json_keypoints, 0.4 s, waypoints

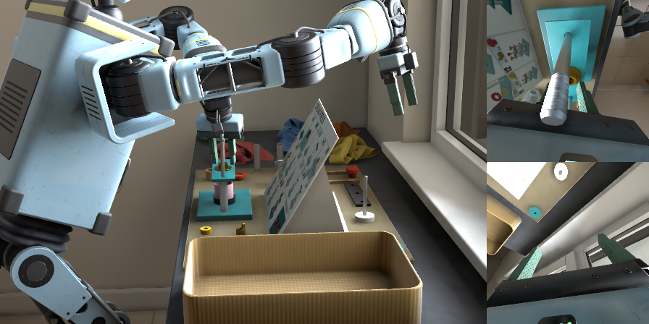R 652 -412 312, 13 -22 -97, 86 52 -1, 110. L 377 -46 147, 18 18 -97, -71 71 0, 36. Base. Camera -489 -1592 654, 49 82 -28, 85 -52 -3
{"right": {"points": [636.7, -384.8, 428.4, 596.7, -445.4, 312.8, 707.9, -378.0, 312.1]}, "left": {"points": [355.3, -67.8, 263.1, 357.4, -25.8, 147.3, 396.9, -65.6, 147.2]}, "base": [0.0, 0.0, 0.000]}

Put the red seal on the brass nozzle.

{"right": {"points": [636.6, -385.5, 428.8, 596.0, -445.0, 312.9, 708.1, -379.2, 312.7]}, "left": {"points": [424.0, -51.1, 293.1, 423.3, -6.4, 177.3, 468.5, -51.6, 177.2]}, "base": [-0.2, -0.4, 0.000]}
